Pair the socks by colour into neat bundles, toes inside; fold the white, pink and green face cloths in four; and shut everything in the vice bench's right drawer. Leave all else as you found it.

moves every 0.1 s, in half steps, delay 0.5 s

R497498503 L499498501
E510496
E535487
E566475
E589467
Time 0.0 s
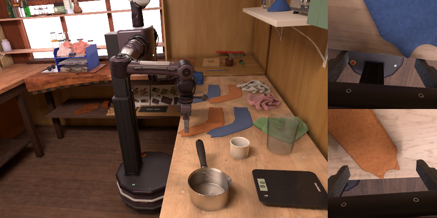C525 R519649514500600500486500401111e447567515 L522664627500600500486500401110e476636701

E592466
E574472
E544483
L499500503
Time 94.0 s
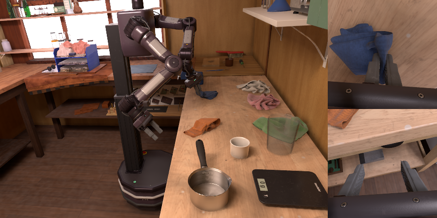C525 R482655506567570476468499405060e507583563 L552651623540591507417540462008e542547678

hold
hold
hold
hold
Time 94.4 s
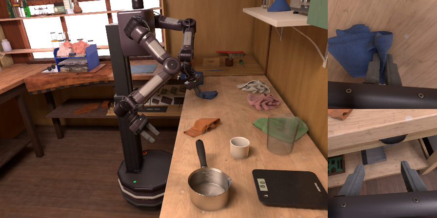C525 R479658506570568478470500405060e504586564 L552653623541591507416540463008e542549677

R497498503
hold
hold
R499498502
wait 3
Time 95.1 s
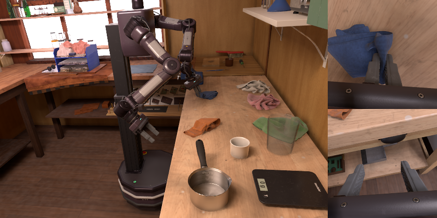C525 R479658506570568478469500405060e504586564 L552653623541591507416540463008e542549677

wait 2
L497500503499500498506
L494502502500500500510
L492504500499500502504
L489504499499500504512
L484506496497500505500
L482508495494500508508
L477510494493500512500
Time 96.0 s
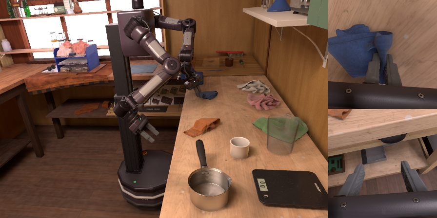C525 R479658506570568478469500405060e504586564 L552653623541591507417540463008e542549677

L475508493492500517518
L474508491493500519500
L474506491493500519500
L472502489492500515500
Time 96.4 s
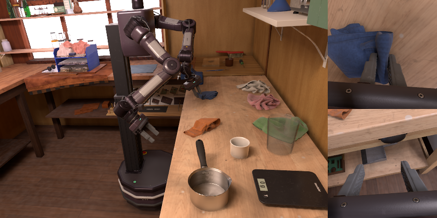C525 R479658506570568478469500405060e504586564 L549654622538593505415537462012e542550678

L473500491493500512500
L473500491493500512500
L474500491493500512500
L475500493496500509500
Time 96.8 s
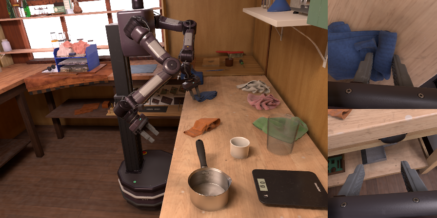C525 R479658506570568478469500405060e504586564 L544657620526597500411524460030e543552682

L475500493496500507500
L479500493497500505500
L487498498499500504500
L491498498
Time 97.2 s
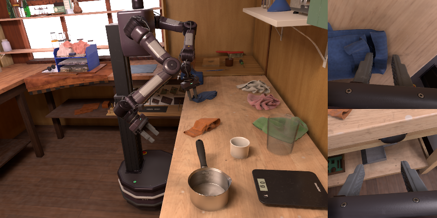C525 R479658506570568478469500405060e504586564 L539657617517599496410513459030e543553684

hold
hold
hold
hold
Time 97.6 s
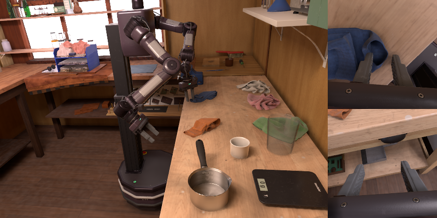C525 R479658506570568478469500405060e504586564 L534657615511599493409507459030e543555684

L499496502500500500503
L496482499498500501500
L494464500497500503509
L498448509497498503500e514468519
L507438519495494504514
L519440536494490502500
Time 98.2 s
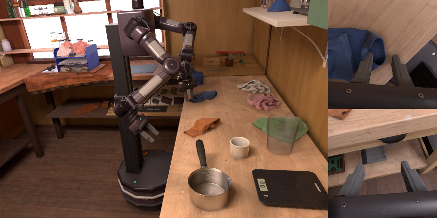C525 R479658506570568478469500405060e504586564 L533657615509599493409506459030e543555684

L528448548494488500504
L534458555494486500500
L535466559494484500504
L538470560493484498500
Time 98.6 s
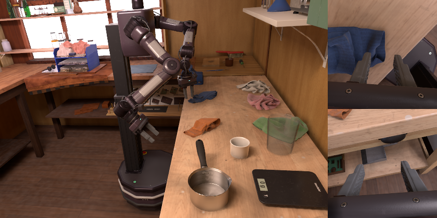C525 R479658506570568478469500405060e504586564 L533650615508599491409504458039e545551687

L538472562495482497505e499480571
L540476561497480497500e498476565
L540478561497480497504
L541482563497480497500
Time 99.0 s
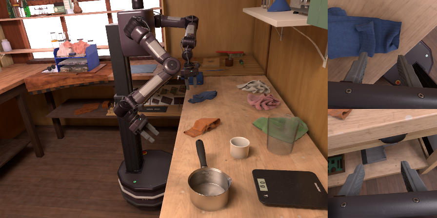C525 R479658506570568478469500405060e504586564 L539639624508599487413501450048e549545701

L543482565497480497503
L543486565495480497500
L543486563497480497504
L541490563497478497500
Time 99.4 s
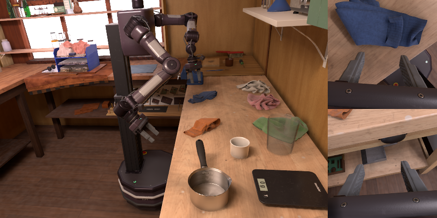C525 R479658506570568478469500405060e504586564 L549632639513598485422500437061e548540721

L540492561497478497500e478490548
L536496552499484498500
L525498537499488498500
L510500520
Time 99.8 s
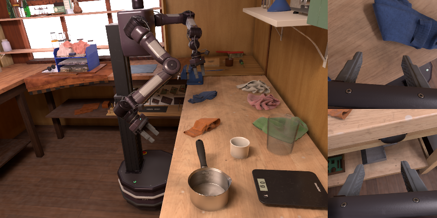C525 R479658506570568478469500405060e504586564 L559629653517597484433500426068e544539736

L502498508
L499498502
hold
R499496502500500500503
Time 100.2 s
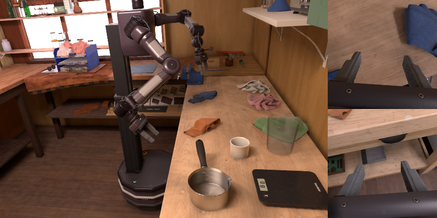C525 R479658506570568478469500405060e504586564 L568627665521597485444500417068e540537745

R502488501
R510476497499500502507e520494517
R519458493500502506500e534492538
R531442491498504509511e540490553
